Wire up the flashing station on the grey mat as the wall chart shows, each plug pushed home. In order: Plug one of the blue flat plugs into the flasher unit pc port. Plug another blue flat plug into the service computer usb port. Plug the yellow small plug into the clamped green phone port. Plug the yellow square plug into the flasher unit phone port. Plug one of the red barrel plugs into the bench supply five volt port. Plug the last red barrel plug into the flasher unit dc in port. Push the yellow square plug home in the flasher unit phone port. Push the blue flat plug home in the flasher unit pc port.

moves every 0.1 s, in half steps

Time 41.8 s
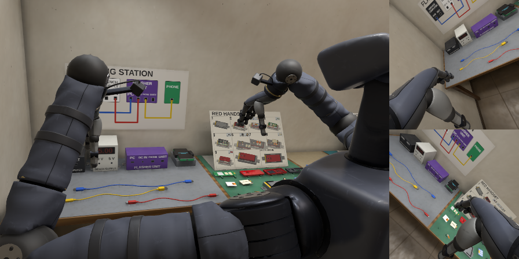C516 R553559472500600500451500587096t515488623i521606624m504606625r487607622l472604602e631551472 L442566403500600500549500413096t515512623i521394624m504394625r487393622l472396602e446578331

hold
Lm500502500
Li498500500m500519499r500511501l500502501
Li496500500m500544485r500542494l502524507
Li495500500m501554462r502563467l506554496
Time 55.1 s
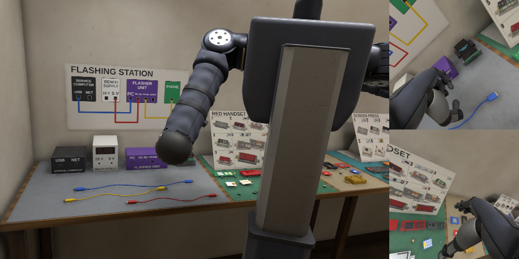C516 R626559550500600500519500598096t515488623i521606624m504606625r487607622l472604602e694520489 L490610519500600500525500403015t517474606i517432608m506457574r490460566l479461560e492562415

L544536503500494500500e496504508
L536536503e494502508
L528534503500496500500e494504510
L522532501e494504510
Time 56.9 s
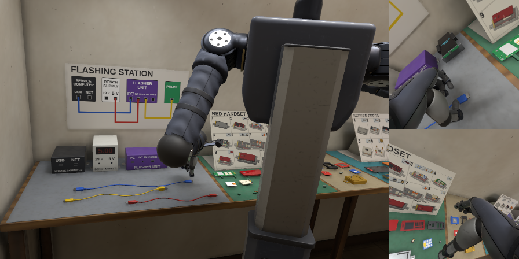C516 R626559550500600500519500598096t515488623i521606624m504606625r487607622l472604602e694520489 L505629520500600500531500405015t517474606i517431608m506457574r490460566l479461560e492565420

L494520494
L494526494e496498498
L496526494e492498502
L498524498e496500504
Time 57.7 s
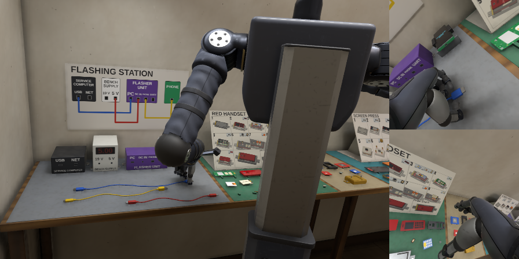C516 R626559550500600500519500598096t515488623i521606624m504606625r487607622l472604602e694520489 L504638519500600500531500405015t517474606i517431608m506457574r490460566l479461560e490565421

L500502500
hold
hold
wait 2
L500502500
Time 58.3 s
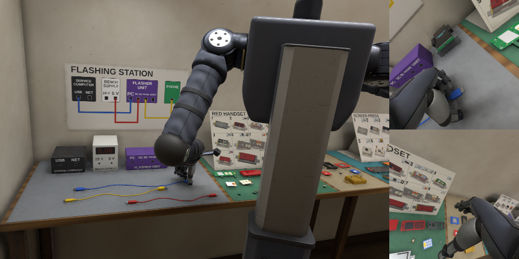C516 R626559550500600500519500598096t515488623i521606624m504606625r487607622l472604602e694520489 L504638519500600500531500405015t517474606i517431608m506457574r490460566l479461560e490565421

hold
L500502500
L500504500
hold
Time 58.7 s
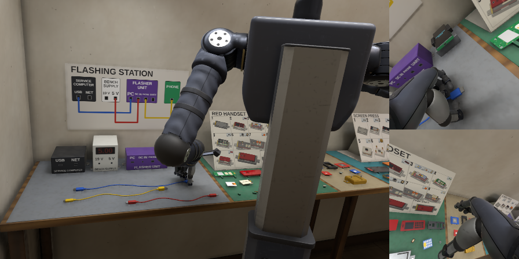C516 R626559550500600500519500598096t515488623i521606624m504606625r487607622l472604602e694520489 L504638519500600500531500405015t517474606i517431608m506457574r490460566l479461560e490565421

hold
hold
Lt501495500i501505500
hold
Lt500496500i500505500
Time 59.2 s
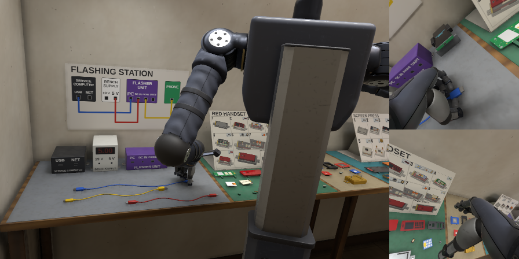C516 R626559550500600500519500598096t515488623i521606624m504606625r487607622l472604602e694520489 L504639519500600500531500405009t518470606i518436608m506457574r490460566l479461560e490565421

Li500505500
Lt500499500i501505500
Lt500498500i501505500
Lt500501500i500501500
L500502500t500499498i500502498m500500499r500500498l500500499
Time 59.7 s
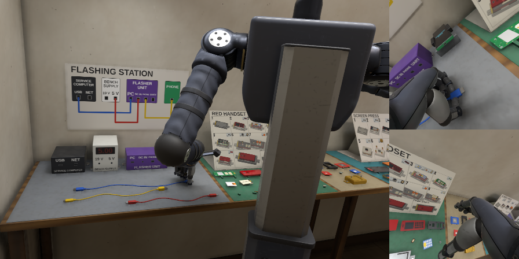C516 R626559550500600500519500598096t515488623i521606624m504606625r487607622l472604602e694520489 L504639519500600500531500405006t517469607i518440609m506457574r490460566l479461560e490565421

Lt500497498i500503498m500500497r500500497l500500497
L500502500t501496498i501504498l501500497
L500502500m500500497r500500497
L500504500t500497499m500500497r500500497l501499498
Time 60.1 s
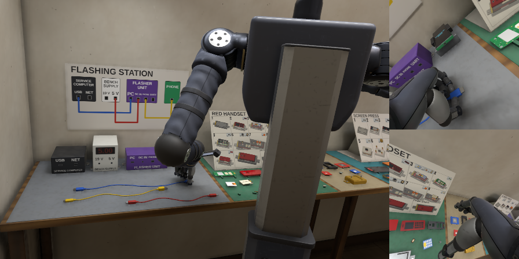C516 R626559550500600500519500598096t515488623i521606624m504606625r487607622l472604602e694520489 L504639519500600500531500405005t518468606i518440608m506456571r490460563l479461557e490565421

Lm500500497l500500498
L500502500m500500497r500500497l500500498
hold
Lt500498499m500500497r499499498l500499498
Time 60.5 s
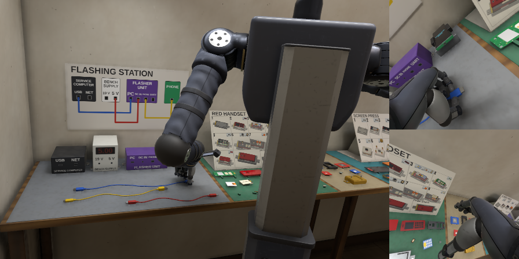C516 R626559550500600500519500598096t515488623i521606624m504606625r487607622l472604602e694520489 L504639519500600500531500405004t518468606i519440608m506456567r491460560l479460554e490565421

hold
hold
Lm500499499r500499499l500499499
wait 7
Lt500495498i501508497m500500501
Lt501490495i502512494
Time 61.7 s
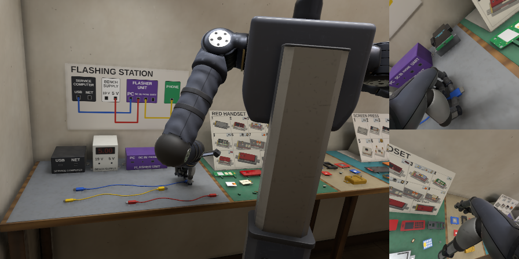C516 R626559550500600500519500598096t515488623i521606624m504606625r487607622l472604602e694520489 L504639519500600500531500405005t518468606i518440608m506455565r490458558l478459552e490565421

Lt501488494i503514492m500500499r500499499
L500500500t501487493i503515492l500500499
L500494500r500499498
L500486500t502487493
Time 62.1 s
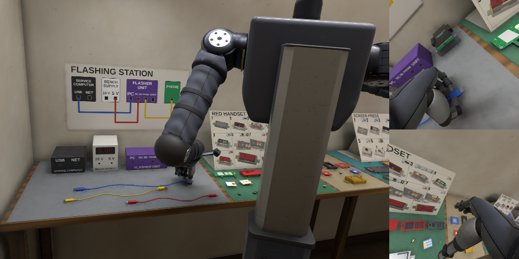C516 R626559550500600500519500598096t515488623i521606624m504606625r487607622l472604602e694520489 L504638519500600500531500405005t518468607i518440609m506455564r490457556l478459551e490565421

L500482500
L500482500
L500482500
L500482500
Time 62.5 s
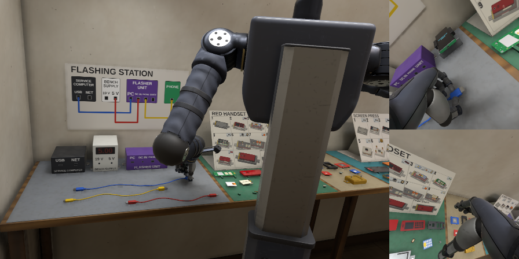C516 R626559550500600500519500598096t515488623i521606624m504606625r487607622l472604602e694520489 L504634519500600500531500405004t519468607i518440609m506455564r490457556l478459551e489564420

L500482500
L500484500
L500490500
hold
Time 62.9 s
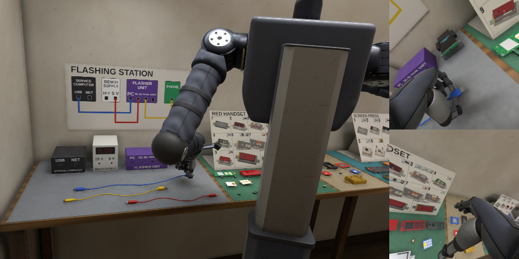C516 R626559550500600500519500598096t515488623i521606624m504606625r487607622l472604602e694520489 L504631519500600500531500405004t519467606i518440609m506455564r490457556l478459551e489564420

hold
hold
hold
hold
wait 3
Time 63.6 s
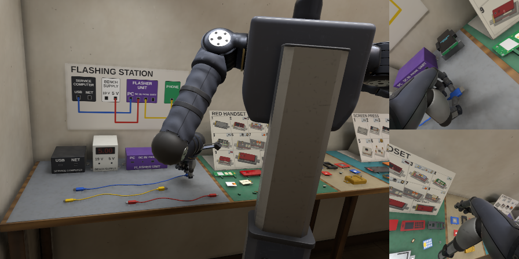C516 R626559550500600500519500598096t515488623i521606624m504606625r487607622l472604602e694520489 L504631519500600500531500405004t519467606i518440609m506455564r490457556l478459551e489564420

hold
hold
hold
hold
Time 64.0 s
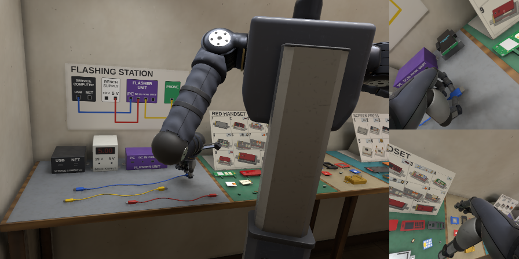C516 R626559550500600500519500598096t515488623i521606624m504606625r487607622l472604602e694520489 L504631519500600500531500405004t519467606i518440609m506455564r490457556l478459551e489564420

Lt500488494i503515490m500499499
hold
L496498500500498500500
L488494498500492500500
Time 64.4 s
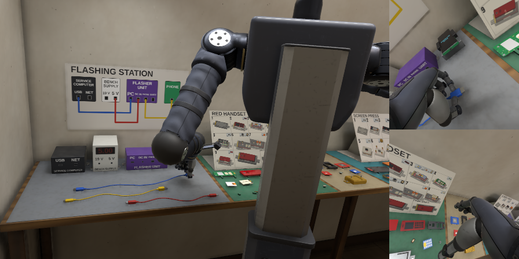C516 R626559550500600500519500598096t515488623i521606624m504606625r487607622l472604602e694520489 L503631519500600500532500405004t518467606i520440609m506454563r490457556l478459551e489564420

L482492497500486500500
L478490497500484500500
L474488497502482500500
L472488497500480502500e508500494
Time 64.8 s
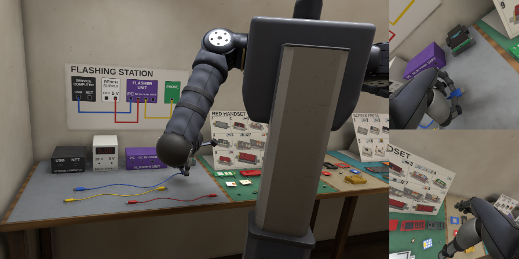C516 R626559550500600500519500598096t515488623i521606624m504606625r487607622l472604602e694520489 L498629518500600500544500410004t518467606i520440609m506454563r490457556l478459551e492564418

L470488495500478502500e492498502
L468488497500478500500e488498502
L466490497500476500500e502502500
L464490495500474500500e508504500
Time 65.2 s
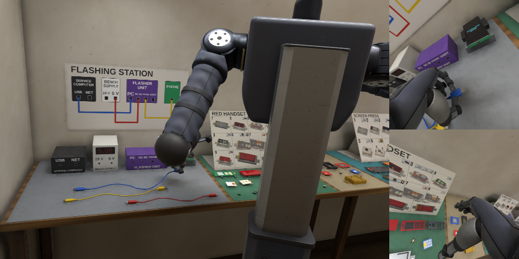C516 R626559550500600500519500598096t515488623i521606624m504606625r487607622l472604602e694520489 L490626517500600500560500420004t518467606i520440609m506454563r490457556l478459551e491564418

L466492493500474500500e498502502
L464494495500472500500e492500506
L462496495500472500500e498502508
L462498493500472500500e494502508
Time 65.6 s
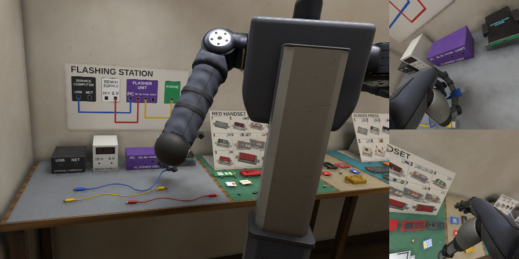C516 R626559550500600500519500598096t515488623i521606624m504606625r487607622l472604602e694520489 L482625516500600501575500434004t518467606i520440609m506454563r490457556l478459551e490564419

L462500491500472500500e492502508
L462500493500470502500e502508508
L462500495500470500500
L464500493502470500500e512512510
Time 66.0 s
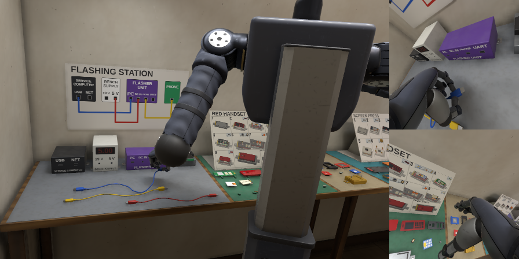C516 R626559550500600500519500598096t515488623i521606624m504606625r487607622l472604602e694520489 L474625514500600501588500453004t518467606i520440609m506454563r490457556l478459551e490565421

L464502491502470500500e498506510
L464502493500472500500e490502514
L464502495502472500500t502488495e500506516
L466502493502472500500e512512512
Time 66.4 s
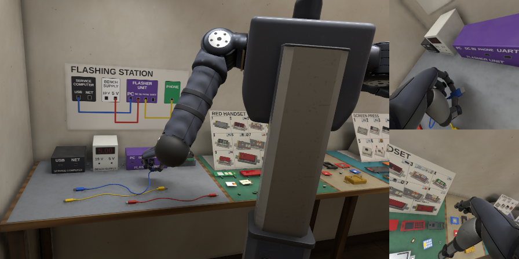C516 R626559550500600500519500598096t515488623i521606624m504606625r487607622l472604602e694520489 L466626512500600503596501474005t518467606i520440609m506454563r490457556l478459551e490567423

L468504491502472500500e516516512
L468504493502472502500e508512516
L470504493502474502500e490504516
L472504493502476500500e484500516
